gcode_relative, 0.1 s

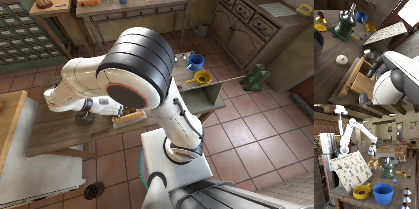R 347 292 109, 1 0 -100, 6 -100 0, 30, tips 23 31 158, 24 101 158, 9 64 89, -14 61 80, -31 59 72. Base. Camera 3 140 739, 46 -13 -88, -27 -96 0

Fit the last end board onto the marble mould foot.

G91 G1 X1.2 Y-0.2 Z-6.1 A0.0 B0.0 C-0.5 S14.6
